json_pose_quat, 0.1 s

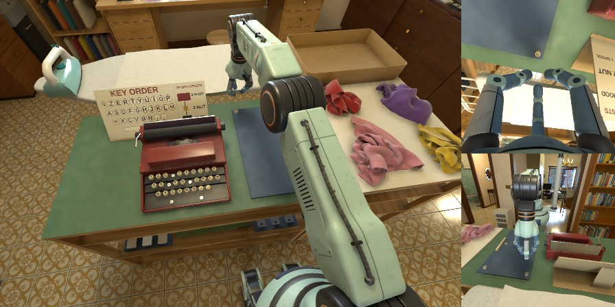R 712 81 963, 13 1 -99, 28 96 5, 23, tips 0 -20 146, 17 10 147, -17 10 146. Base. Head -8 56. Camera 43 200 1515, 55 -8 -83, -14 -99 0
{"arm": {"position": [0.712, 0.081, 0.963], "rotation": [0.063, 0.142, 0.988, 0.015], "gripper": 0.023, "thumb": [0.000, -0.020, 0.146], "index": [0.017, 0.010, 0.147], "middle": [-0.017, 0.010, 0.146]}, "base": [0.000, 0.000, 0.000], "head": [-0.138, 0.980]}

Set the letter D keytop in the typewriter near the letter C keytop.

{"arm": {"position": [0.717, 0.079, 0.909], "rotation": [0.068, 0.160, 0.985, 0.017], "index": [0.017, 0.010, 0.146]}, "head": [-0.138, 0.978]}
